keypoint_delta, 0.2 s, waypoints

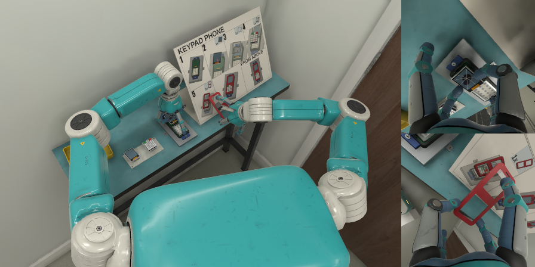R 130 785 636, -32 79 52, 80 -8 60, 42, tips 0 -27 122, 75 0 121, 0 28 123, -75 0 121. L -77 823 647, 0 100 0, 78 0 62, 31, tips 0 22 111, 78 0 120, 0 -22 111, -79 0 120. Base. Camera 855, 3 82 58, 100 -4 0

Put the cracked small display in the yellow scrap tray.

R500500500512499509488501491t500517493i500500500m500476490r500500500 L488499493488500490511500508t500496498i498500501m500506497r503500502 B500500500
